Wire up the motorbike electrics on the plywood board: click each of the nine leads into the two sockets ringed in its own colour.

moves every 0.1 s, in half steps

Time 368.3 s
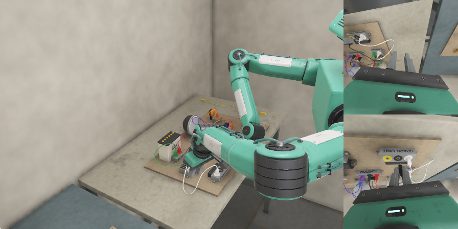C528 R542709516446582521465500406011e572614583 L508682466480594527420501440022e547602367

R504498505 L504496505
hold
R502500503 L504498505
hold
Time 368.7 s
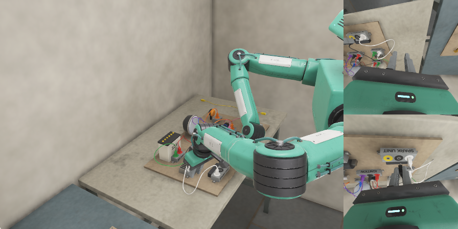C528 R542709517446582521465500407011e573614583 L508682467480594527420500440022e547602368

hold
R507512502
R510524503
R499526506
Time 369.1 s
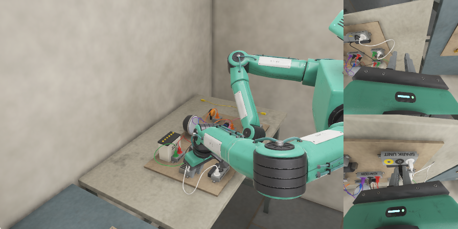C528 R543713517446582521465500407011e572616583 L508682466480594527420501440022e547602368

R489522509498500501500
R494520505
R501514502
R501510502
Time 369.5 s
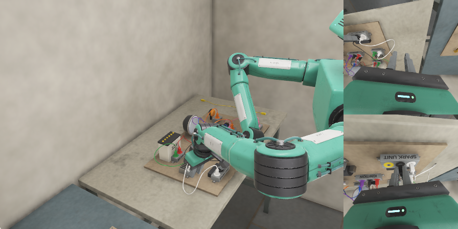C528 R542716518445581520464500407011e572619583 L508682466480594527420500440022e547602368

hold
hold
hold
R501516502
R503524500
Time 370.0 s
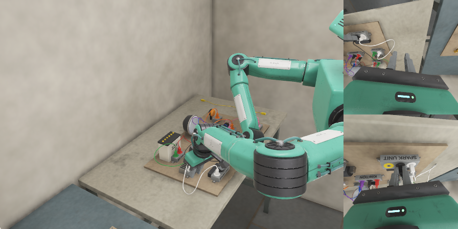C528 R542716518445581521464500407011e572620583 L508682466480594527420500440022e547602368

R503524500
hold
hold
hold
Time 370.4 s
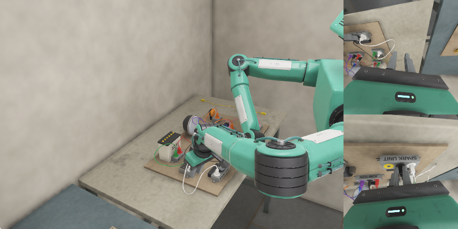C528 R542717517444580522464500407011e572620582 L508682467480594527420500440022e547602368

R501510502
R501498502
R501496502
hold
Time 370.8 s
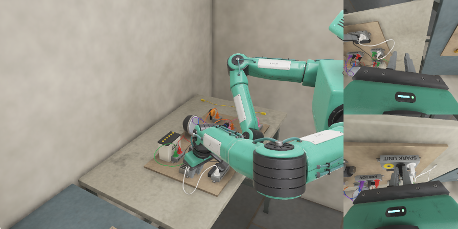C528 R542716518446582520464500407011e572619583 L508683467480594527420501440022e547602368

hold
hold
R502496499500500500511
hold
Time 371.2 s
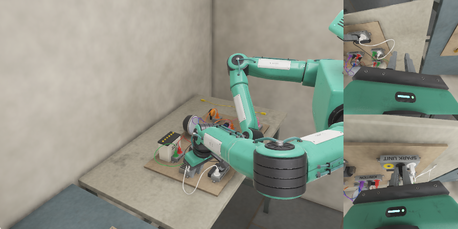C528 R542716518446582520464500407012e572619583 L508682466480594527420501440022e547602368

hold
hold
R504496502
R513480500
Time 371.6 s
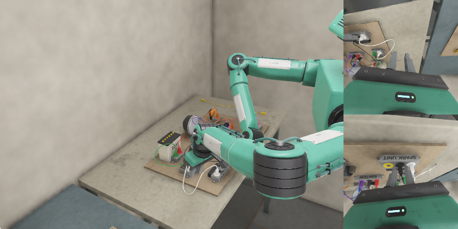C528 R542716517446582520464500407022e572619583 L508682466480594527420501440022e547602368

R522458495
R529432492499500496500
R529416492497500490500
R522412495494500487500
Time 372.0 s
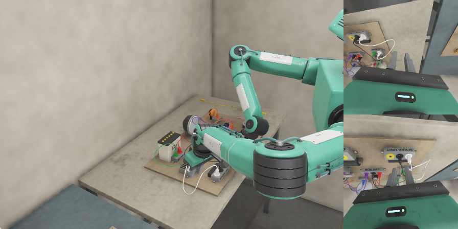C528 R547701515450585519465500406022e574610585 L508682466480594527420501440022e547602368

R513422500495500484500
R506442501496500485500
R503462500497500490500
R503482500
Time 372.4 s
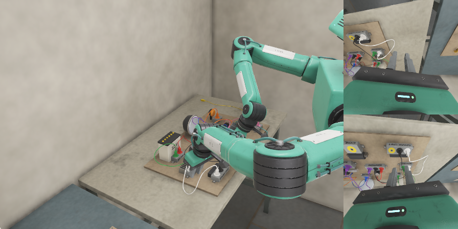C528 R548690515458589516465500406022e578601589 L508682467480594527420501440022e547602368

hold
hold
R502498503
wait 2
R503500500
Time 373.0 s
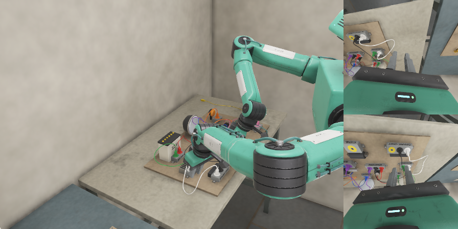C528 R548689515458589516465500407022e578601590 L508682467480594527420501440022e547602368

hold
hold
hold
B498497500
B494489501
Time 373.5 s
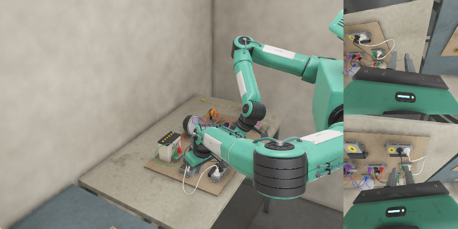C528 R548690515458589516464500407022e578601590 L508683467480594527420501440022e547602368

B489477501
R508496507 L508494507498500501500 B484466502
B479456502
B475449502
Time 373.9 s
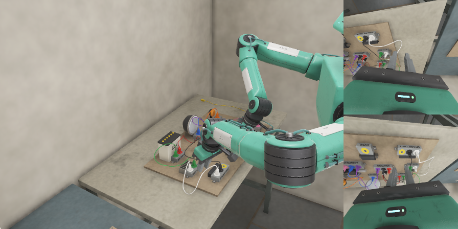C528 R556690523458589516465500406022e589601601 L516683474480594527420501439022e558602379

B473444502
B473443503
B474445503
B476450502
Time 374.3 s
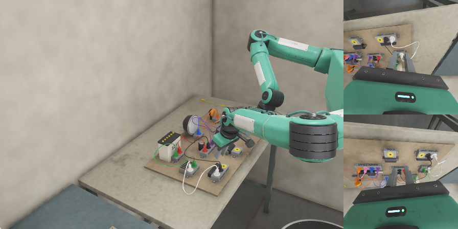C528 R577689544458589515466500406022e606601619 L537682495480594526421500439022e577602397

B479457502
B483466501
B489478501
B495489500
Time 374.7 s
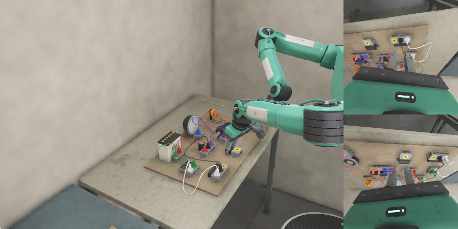C528 R588689556457589515466500406022e617601631 L549682507479594526421500438022e589602409

hold
hold
hold
hold
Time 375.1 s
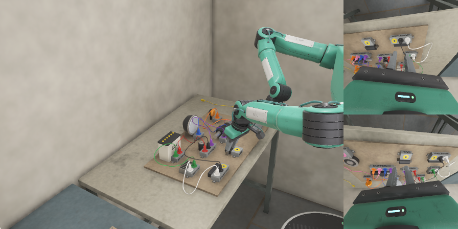C528 R587690556458589515466500406022e617601631 L548683507480594526421501438022e590602409

hold
L505496503
hold
hold
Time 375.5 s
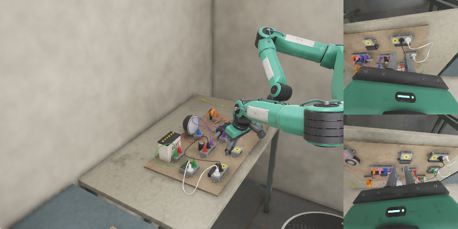C528 R588689556458589515466500406022e617601631 L549682507480594526421500439022e590602409

hold
R510498522498502494500 L490498485500496500500
R516498546496502485500 L478498466501492502500
R521496571491504476500 L464498449501488502500
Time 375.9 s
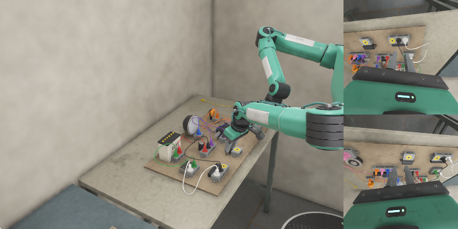C528 R589689559461591515465500406022e620601637 L547682504479594526422500437022e591603407

R523496584490506472500 L454498437501486502500
R526496594488506469500 L449500426501484502500e526512469
R529498597487506467500 L444500420501482504500e526510472
R530498599487506467500 L442498418501482504500
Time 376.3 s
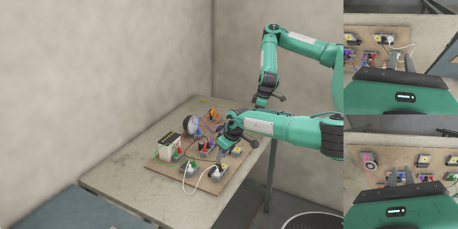C528 R595689580484599506461500408022e636602657 L535683488474593525431500428022e597606399

R529496597487506467500 L445500421501482502500e518528478
R530496599488506466500 L444502420501482502500e517530479
R527498598487506467500 L442500421501482504500e513522484
R529498597487506467500 L442498421501482504500e508510491
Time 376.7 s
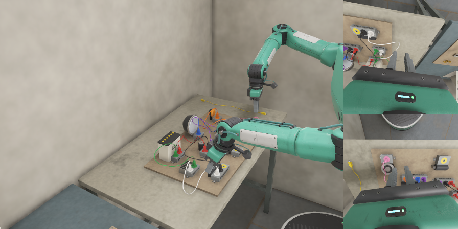C528 R602689601509600495457499410022e653606672 L522683471470593522441500419022e602612394

R530500599487506467500 L446500423501482504500e505502496
R530500599487506467500 L452498431500484503500e502502499
R530498599485506468528 L461498444500486503500
R527498598485506468500 L470498460501490502500
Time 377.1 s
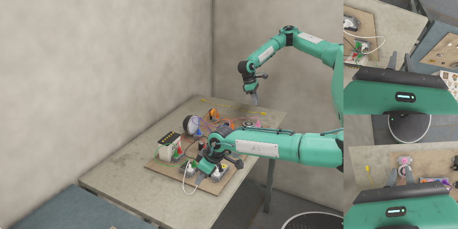C528 R608688621531593483453499412034e666611680 L510683456466592519451500413022e603613392

R527500598485506468500e526516513 L483498473501494502500
R529500597485506468500e520512509 L493498488
R529502597485506468500e509516505 L499498496
R531508596483506470500e502522503
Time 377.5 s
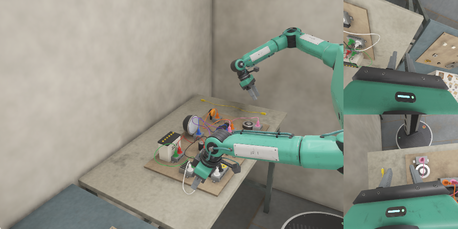C528 R615689642550581469448500414050e672614682 L508684452465592519453500412022e603613392

R531518593483504470500
R531532587485504471500
R530548576487504474500
R528568557489504480500
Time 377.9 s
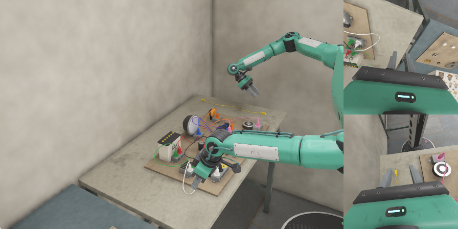C528 R621695661564564457445500417050e671621682 L508684452465592519453500412022e604613392

R526582538492502486500e466546486
R522584518495500491500
R517574502
R512556496
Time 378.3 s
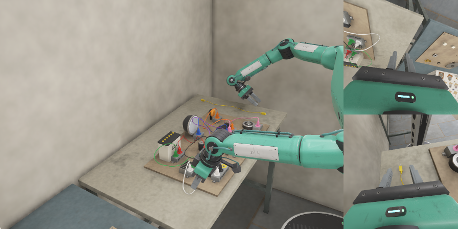C528 R626713666568557454444500417050e666631680 L508684452465592519453500412022e604613392

R507534497501500502500
R503516498
R502504499
R502500499
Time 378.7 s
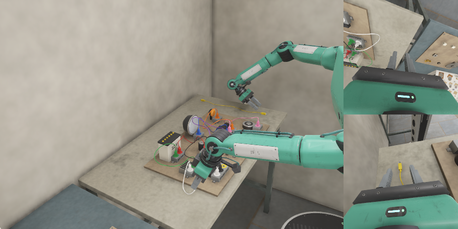C528 R626718666568557454444500417050e665633680 L508684452465592519453500412022e604613392

hold
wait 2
R510504497500502500470
R519512492
R528520488
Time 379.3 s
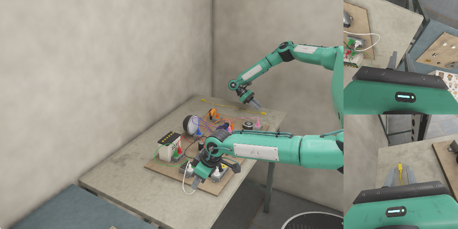C528 R628719665567557454443500418021e667634680 L508684452465592519453500412022e604613392

R534526485500502500500
R530530489e506508501
R519532492
R509526495
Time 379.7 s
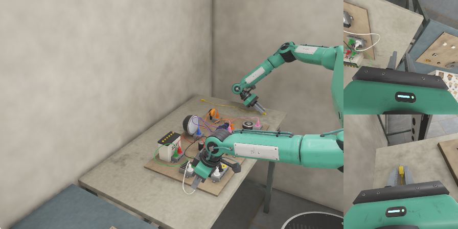C528 R634725662567557453442500418020e669635681 L508683452465592519453500412022e603613392

R505518496
R502510499
hold
hold
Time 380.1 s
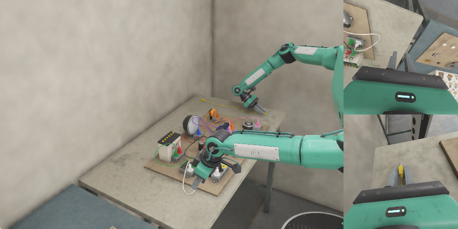C528 R634727662568557453442501418020e668636680 L508684452465592519453500412022e603613392

hold
R503504500
R503500500500500503480
hold
hold
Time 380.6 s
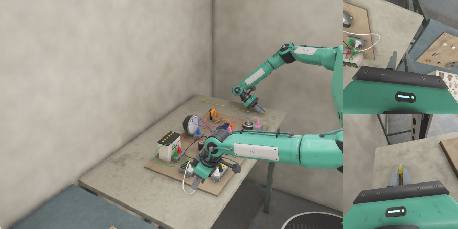C528 R634727662568556453442500418011e669636680 L508684452465592519453500412022e603613392

R502498496
hold
hold
hold
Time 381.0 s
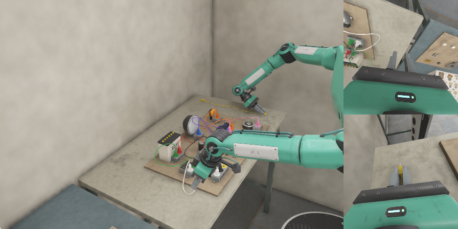C528 R634727662567557453443500418011e669636681 L508684452465592519453500412022e603613392

R494476505501502502500
R485452510502502503500
R468432515505500509500
R454422519507500512500e494460502
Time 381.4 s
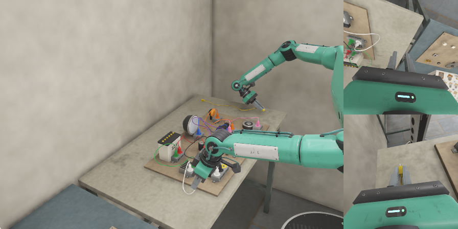C528 R632720663566559453442500419011e671632682 L508684452465592519453500412022e603613392

R439418523511500517500e489454499
R432420524513502520500
R426422526515502522500
R426426526516502523500
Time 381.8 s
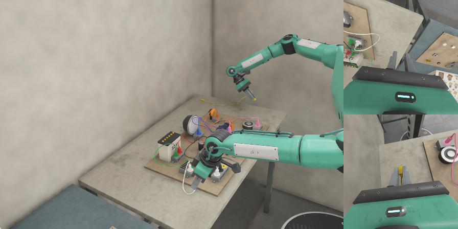C528 R616701669555573459441499419011e670623682 L508684452465592519453500412022e603613392

R423426526519502523500
R423426526517502525500e474462487
R420426525517502525500e471458482
R419426527518502526500
